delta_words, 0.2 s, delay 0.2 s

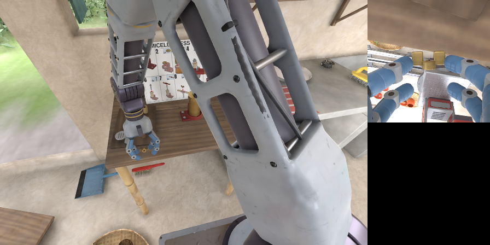R -148 513 345, 7 97 -25, 91 4 42, 34, tips 19 -25 147, 18 25 147, -18 30 147, -18 -27 147. Camera 568, 0 72 69, 100 0 0

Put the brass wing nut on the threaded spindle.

R right 30 up 99 away 27 tipnear 8 ccw 8 tipleft 20 close 15t500504499i500494498m500500500r500500500
